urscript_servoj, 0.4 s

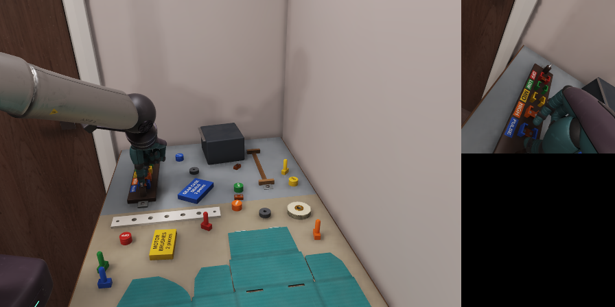R joints -4 26 59 105 12 38 -53, 252 415 48, -8 -2 -100, -22 97 0, 12, tips 17 26 125, 16 62 125, 7 45 65, -10 42 58, -22 41 53. Torso joints 529. Base. Camera 606 -288 483, -16 88 -45, 99 17 -3
servoj([-0.0743, 0.4518, 1.0298, 1.8296, 0.2084, 0.6607, -0.9324])
rq_move(222)
set_thumb([0.017, 0.026, 0.125])
set_index([0.016, 0.062, 0.125])
set_middle([0.007, 0.045, 0.065])
set_ring([-0.010, 0.042, 0.058])
set_little([-0.022, 0.041, 0.053])
set_torso([0.529])
set_base([0.000, 0.000, 0.0000])

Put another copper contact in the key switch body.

servoj([-0.3257, 0.3258, 0.7433, 1.7776, 0.1049, 0.5239, -0.3970])
rq_move(235)
set_thumb([0.016, 0.030, 0.124])
set_index([0.016, 0.063, 0.125])
set_middle([0.007, 0.043, 0.070])
set_ring([-0.010, 0.040, 0.064])
set_little([-0.022, 0.040, 0.057])
set_base([0.000, 0.000, 0.0002])
